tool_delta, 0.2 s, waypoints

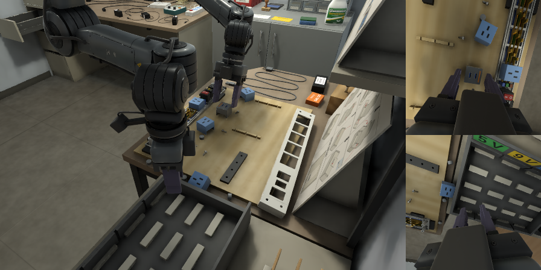R -67 407 364, 0 100 0, -1 0 -100, 31. L 60 470 760, -18 94 -29, -86 0 51, 56. Base. Camera 531, -2 63 78, 100 3 0

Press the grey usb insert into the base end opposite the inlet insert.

R500500500500500499500 L496500511500500500500 B500500500
